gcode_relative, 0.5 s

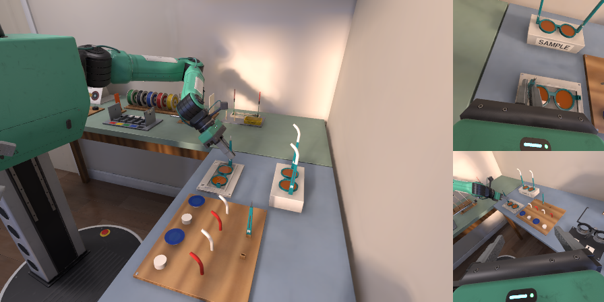R 433 -204 267, 44 72 -53, 84 -55 -5, 110. L 559 327 55, 68 11 -73, 16 -99 0, 5. Base. Camera 839 -321 456, -37 80 -48, 90 43 2

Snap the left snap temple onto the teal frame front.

T1 G91 G1 X0.2 Y-0.4 Z-0.1
T2 G91 G1 X0.8 Y-0.2 Z-5.8 A0.0 B0.0 C0.0 S0.0
